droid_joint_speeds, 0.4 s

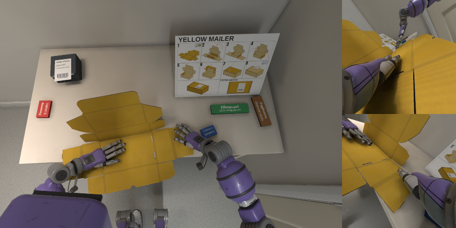R joints 32 55 -11 114 67 -65 -5, 431 -252 795, -14 10 -98, 84 54 -6, 30, tips 56 104 74, 27 142 99, 4 156 98, -18 146 95. L joints 20 33 -9 115 73 -57 -50, 398 118 754, 15 -31 -94, -46 82 -35, 31, tips 55 -104 74, 27 -145 92, 4 -154 101, -18 -146 97. Torso joints 389. Base. Camera 284 -153 1721, 32 -2 -95, -4 -100 1

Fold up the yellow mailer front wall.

[-0.39, 0.09, 0.20, 0.31, -0.21, 0.12, 0.38, 0.73, 0.000, 0.000, 0.000, -0.001, -0.006, 0.008, -0.001, -0.006, 0.006, 0.002, -0.003, 0.005, 0.00, 0.00, 0.00, 0.00, 0.00, 0.00, 0.00, 0.84, 0.000, 0.000, 0.000, 0.000, 0.001, 0.006, 0.003, 0.002, -0.001, 0.000, 0.000, 0.000, 0.000, 0.000, 0.000, 0.000]
